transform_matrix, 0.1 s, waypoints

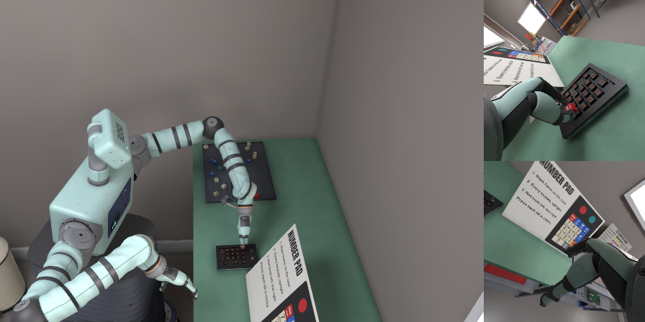R 420 -282 224, 0 0 -100, 100 0 0, 81, tips 13 -10 103, 18 89 104, 3 90 105. L 537 79 50, 2 -6 -100, -29 95 -6, 4, tips 12 -28 105, 13 -52 105, 6 -38 53. Camera 722 -985 1331, -14 76 -63, 98 21 3
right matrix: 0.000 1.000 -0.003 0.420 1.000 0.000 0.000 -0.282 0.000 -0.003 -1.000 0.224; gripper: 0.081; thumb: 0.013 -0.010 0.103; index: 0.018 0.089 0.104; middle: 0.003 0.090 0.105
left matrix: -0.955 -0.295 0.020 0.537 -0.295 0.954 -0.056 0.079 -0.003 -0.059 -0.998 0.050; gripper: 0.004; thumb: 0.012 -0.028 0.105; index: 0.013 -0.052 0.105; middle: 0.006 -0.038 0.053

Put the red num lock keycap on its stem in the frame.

right matrix: 0.000 1.000 -0.003 0.420 1.000 0.000 0.000 -0.282 0.000 -0.003 -1.000 0.223
left matrix: -0.955 -0.295 0.020 0.540 -0.295 0.954 -0.055 0.077 -0.002 -0.059 -0.998 0.038; gripper: 0.000; thumb: 0.017 -0.062 0.085; index: 0.020 -0.019 0.086
